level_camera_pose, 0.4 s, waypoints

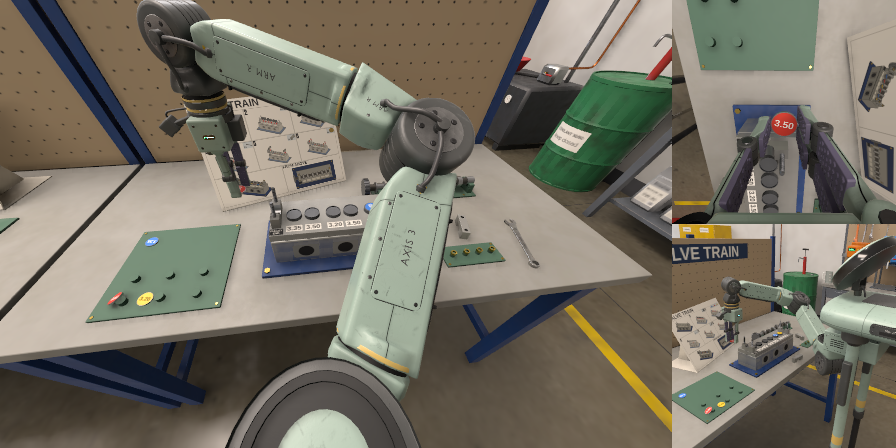R -213 276 400, -1 100 1, -13 -1 99, 29. Base. Head -7 45. Camera 460, 0 70 71, 100 0 0
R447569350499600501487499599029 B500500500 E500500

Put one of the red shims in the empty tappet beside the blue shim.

R472563350500600500487500599026
